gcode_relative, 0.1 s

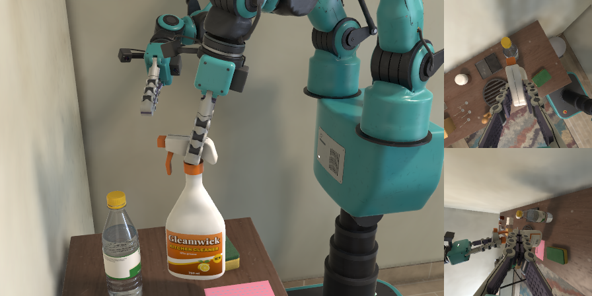R 599 189 306, 27 86 -43, -12 -41 -90, 0. L 533 405 302, 25 -8 -96, -29 -96 1, 23. Camera 632 1130 616, -18 -90 -39, -98 19 0

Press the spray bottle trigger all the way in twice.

T2 G91 G1 X-2.8 Y23.1 Z-0.2 A0.0 B0.0 C0.0 S0.0
